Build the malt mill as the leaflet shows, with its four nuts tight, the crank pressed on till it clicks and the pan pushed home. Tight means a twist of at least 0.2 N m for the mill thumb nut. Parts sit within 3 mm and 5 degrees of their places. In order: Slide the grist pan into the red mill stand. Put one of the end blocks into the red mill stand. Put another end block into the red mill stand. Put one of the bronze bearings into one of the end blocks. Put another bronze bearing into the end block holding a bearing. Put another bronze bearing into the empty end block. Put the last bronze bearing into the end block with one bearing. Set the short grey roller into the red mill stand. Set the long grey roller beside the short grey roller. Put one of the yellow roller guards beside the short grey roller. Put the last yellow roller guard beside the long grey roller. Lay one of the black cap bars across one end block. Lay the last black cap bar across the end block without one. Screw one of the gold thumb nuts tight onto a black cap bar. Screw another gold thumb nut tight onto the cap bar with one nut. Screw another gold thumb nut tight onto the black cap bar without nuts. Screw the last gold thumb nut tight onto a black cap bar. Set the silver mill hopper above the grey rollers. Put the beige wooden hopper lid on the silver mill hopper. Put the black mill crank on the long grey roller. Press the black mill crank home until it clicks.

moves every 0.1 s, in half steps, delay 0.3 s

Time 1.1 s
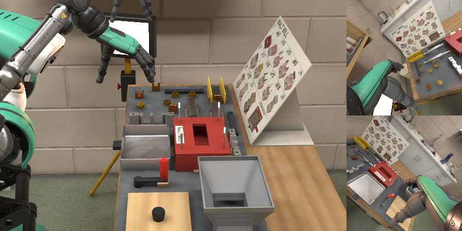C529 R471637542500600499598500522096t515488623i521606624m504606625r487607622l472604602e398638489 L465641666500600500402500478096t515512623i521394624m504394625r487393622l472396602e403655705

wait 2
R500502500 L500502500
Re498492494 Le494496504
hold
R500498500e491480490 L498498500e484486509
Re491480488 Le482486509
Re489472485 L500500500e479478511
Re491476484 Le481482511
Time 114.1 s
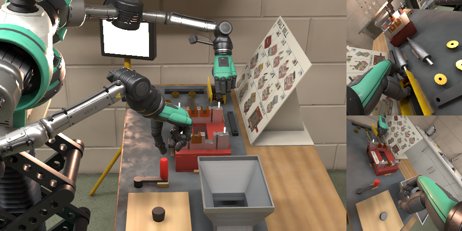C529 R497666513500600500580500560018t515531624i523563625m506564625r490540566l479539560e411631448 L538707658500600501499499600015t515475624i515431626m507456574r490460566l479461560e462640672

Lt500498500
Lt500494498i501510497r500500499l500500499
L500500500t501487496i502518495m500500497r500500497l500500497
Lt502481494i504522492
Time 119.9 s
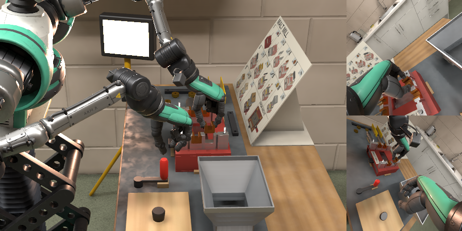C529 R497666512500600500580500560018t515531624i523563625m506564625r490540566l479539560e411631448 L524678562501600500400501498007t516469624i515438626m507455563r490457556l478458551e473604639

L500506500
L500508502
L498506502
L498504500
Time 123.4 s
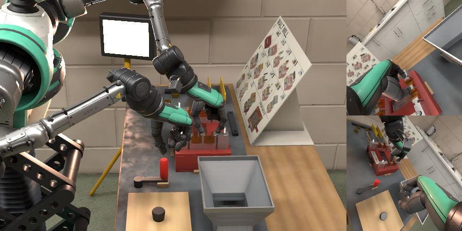C529 R497666512500600500580500560018t515531624i523563625m506564625r490540566l479539560e411631448 L524683562504600500400504502016t516475623i515430625m507456570r490459560l478460554e474606639

Li501509498m500500497r500500497
Lt499510502i499492502m500500502r500500502l500500502
Lt498513503m500500502r500500502
L500496500t499512503m500500502r500500502
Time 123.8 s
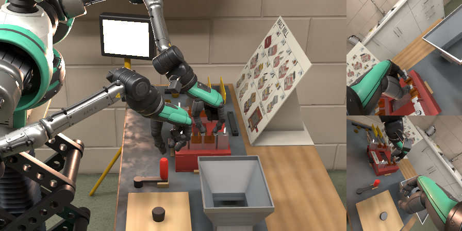C529 R497666512500600500580500560018t515531624i523563625m506564625r490540566l479539560e411631448 L524683562503600500400503502004t516467623i516439623m506456571r490459563l479460557e474606639

L498492500t499509501m500500502r500500502l500500501
L500480500
L500462500t500502500e494478502
L500456502t501499500e492474505
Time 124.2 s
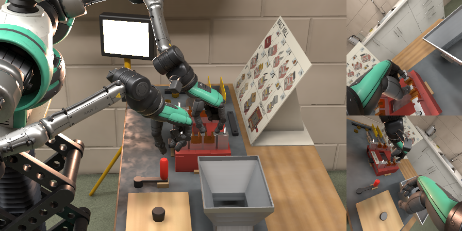C529 R497666512500600500580500560018t515531624i523563625m506564625r490540566l479539560e411631448 L524683562503600500400503502013t515472624i515432625m506456572r490460565l479460559e474606639

L500464502
L500478500t500498500
hold
hold
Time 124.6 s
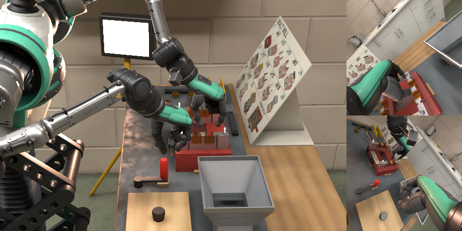C529 R497666512500600500580500560018t515531624i523563625m506564625r490540566l479539560e411631448 L524677562504600500400504502018t515477624i515431625m506456574r490460566l479460559e473602640

hold
hold
Lt500501500i500498500m500500501
Lt500509502i501491502m499499511
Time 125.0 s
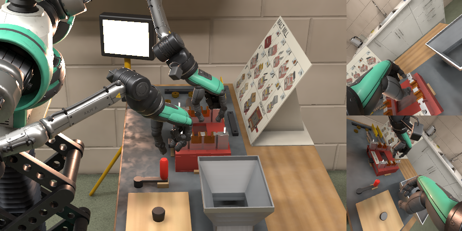C529 R497666512500600500580500560018t515531624i523563625m506564625r490540566l479539560e411631448 L524674562504600500400504502016t515475624i515431625m506456574r490460566l479460559e472601640

Lt500522502i503476502m498491532
Lt500528500i504474500m499464546
Lt500526497i506476497m500443537
Lt500517497i506485497m502448517
Lm502471502
Lm501490499
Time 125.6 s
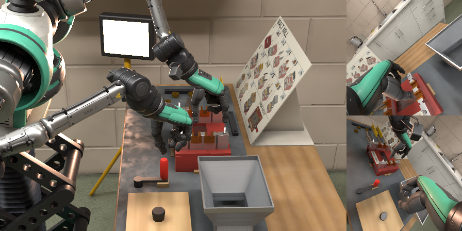C529 R497666512500600500580500560018t515531624i523563625m506564625r490540566l479539560e411631448 L524674562503600500400503502053t515495626i518409628m504446609r490460566l479460559e472601640

hold
L500496504t500495501i500506501m500506500
L501490512t500489502i500511501m500512500
L502486524t500484501i500510500m500512500
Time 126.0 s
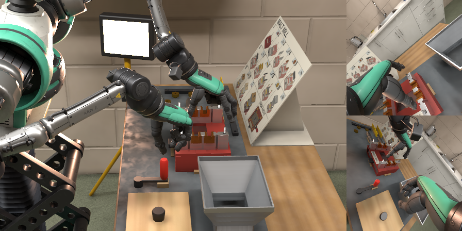C529 R497666512500600500580500560018t515531624i523563625m506564625r490540566l479539560e411631448 L524674562503600500400503502096t515512623i524396625m506395625r490460566l479460559e472601640

L505482540t500487500m500512500
L506484555t500491500i500506499m500512500
L508490565500498498500t500490500i500510500m500512500e481486549
L507498567t500489500i500511500m500511500e481492549
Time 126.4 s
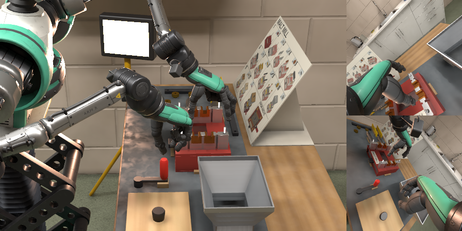C529 R497666512500600500580500560018t515531624i523563625m506564625r490540566l479539560e411631448 L524673564504600500400504502080t515501625i524407627m506405625r490460566l479460559e472601643

L507504567500498496500i500510500m500505500e480500551
L508510565t500498500i500504500m500504500e481504549
L508514565500498498500t500502500m500501500
L508516565500498498500t500496499i500503499m500504499r500500499
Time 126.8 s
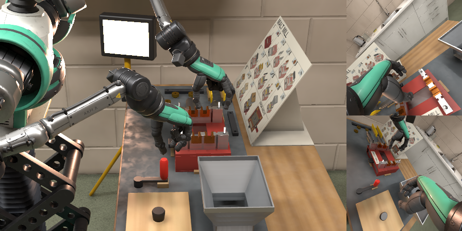C529 R497666513500600500580500560018t515531624i523563625m506564625r490540566l479539560e411631448 L526671576505600500400505501054t515487625i524417626m506420625r490460566l479460559e469599653

L508518565t500499500i500502500m500501500r500501500
L508520565500498498500t500496500i500503500m500502500r500500499
L506522563500498498500t500500501i500500501m500499500r500500501
L506524563t499500500i500499500e477510537
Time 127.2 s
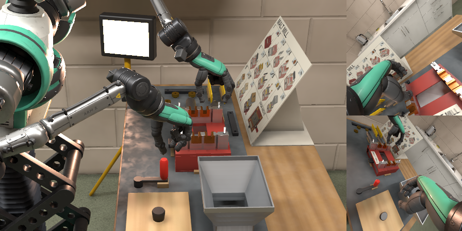C529 R497666512500600500580500560018t515531624i523563625m506564625r490540566l479539560e411632448 L529673589507600500400507500046t515484624i524422625m506423625r490460566l479460559e465600663

L506526563500498498500t500501500i500499500m500499500e478512535
L508526561500498496500e478512533
L506530561
L508530559500498498500
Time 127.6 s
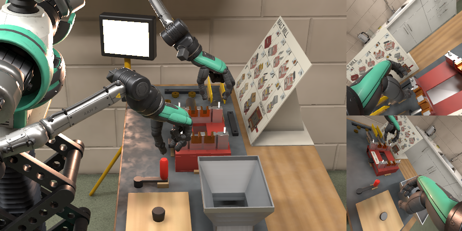C529 R497666513500600500580500560018t515531624i523563625m506564625r490540566l479539560e411631448 L530678602508600500400508499043t515482625i524424626m506424625r490460566l479460559e460604672

L506532557500498498500
L506536557500498496500e476536534
L506536555500498496500e478542531
L505542548e482532523
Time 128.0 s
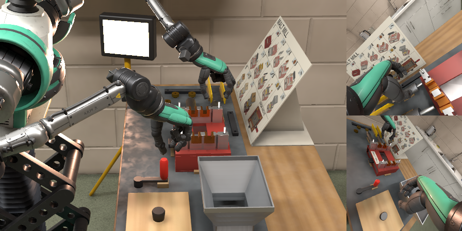C529 R497666512500600500580500560018t515531624i523563625m506564625r490540566l479539560e411631448 L533684615510600500400510498044t515483625i524423626m506424625r490460567l479460559e456607679

L503542538500498498500
L502538526
L501526512
L500514504
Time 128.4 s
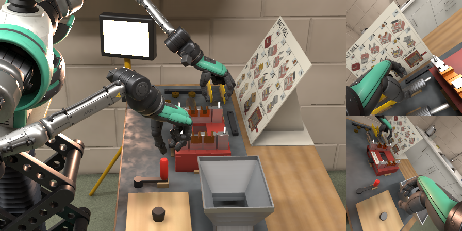C529 R497666513500600500580500560018t515531624i523563625m506564625r490540566l479539560e411631448 L534691626512599501401512497044t515483625i524423626m506424625r490460567l479460559e452614685

hold
L500502500
hold
hold
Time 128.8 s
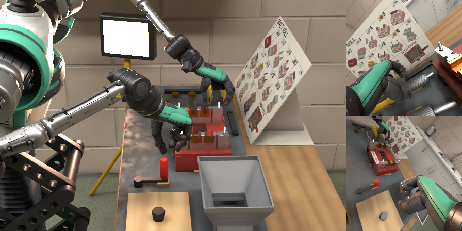C529 R497666512500600500580500560018t515531624i523563625m506564625r490540566l479539560e411631448 L535697629512599501401512496044t515483625i524423626m506424625r490460567l479460559e452617685

hold
L500504500
L500512500
L502526500
L502534500500502500500
